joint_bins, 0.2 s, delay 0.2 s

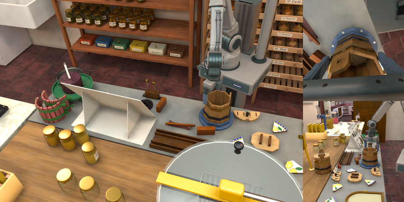R joints 17 17 36 129 -15 38 124, 413 97 142, -1 0 -100, -100 8 1, 110. Torso joints 571. Base. Camera 1407 584 1127, -54 -50 -68, -62 78 -8

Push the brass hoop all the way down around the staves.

133 121 131 126 136 135 119 255 128 128 128 128
